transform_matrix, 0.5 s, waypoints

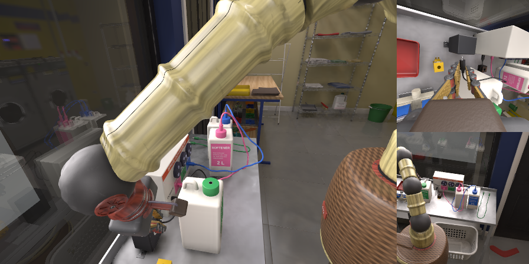R 619 341 153, 18 -44 -88, 28 -83 48, 14. Camera 383 574 539, 39 -81 -44, -91 -41 -5
matrix: 0.944 0.276 0.182 0.619 0.329 -0.834 -0.444 0.341 0.029 0.479 -0.877 0.153; gripper: 0.014

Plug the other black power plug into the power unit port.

matrix: 0.975 0.171 0.144 0.619 0.221 -0.837 -0.501 0.316 0.035 0.520 -0.854 0.087; gripper: 0.000
